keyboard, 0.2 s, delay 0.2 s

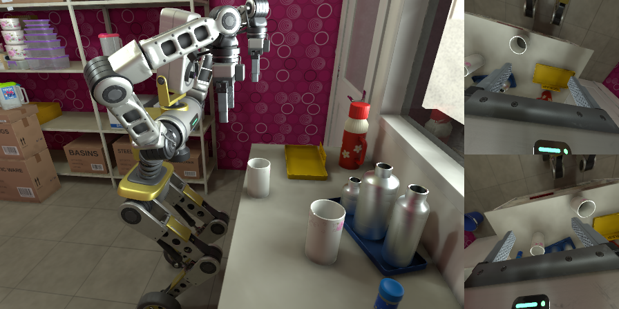R -18 217 699, 0 100 0, 12 0 99, 110. L 79 185 1001, 0 100 0, 12 0 99, 110. Base. Camera 1340, -1 44 90, 100 2 0

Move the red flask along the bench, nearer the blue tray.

R> s1 B 0 0 1.8
